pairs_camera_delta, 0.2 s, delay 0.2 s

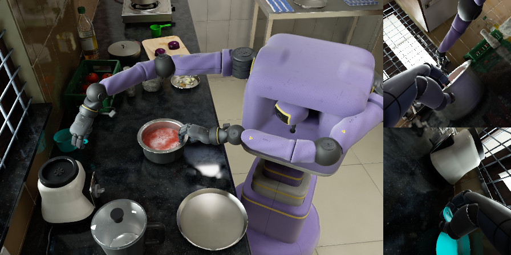R -409 58 1201, -30 66 69, -35 60 -72, 3, tips 17 29 104, 26 47 106, 7 47 106. L -28 46 1194, -62 49 61, 76 57 31, 3, tips 17 -30 105, 26 -49 106, 7 -49 106. Camera 899, 0 -75 -66

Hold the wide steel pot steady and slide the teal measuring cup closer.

R: position x=+0 y=+0 z=+0 grip=-3 thumb thumb_x=+0 thumb_y=+3 thumb_z=-1 index index_x=+0 index_y=-3 index_z=-1 middle middle_x=+0 middle_y=-1 middle_z=+0 | L: position x=+1 y=+0 z=+0 rotation rx=+0.1 ry=-0.2 rz=+0.3 grip=-3 thumb thumb_x=+1 thumb_y=-14 thumb_z=-5 index index_x=+0 index_y=+11 index_z=-6 middle middle_x=+0 middle_y=+5 middle_z=-2
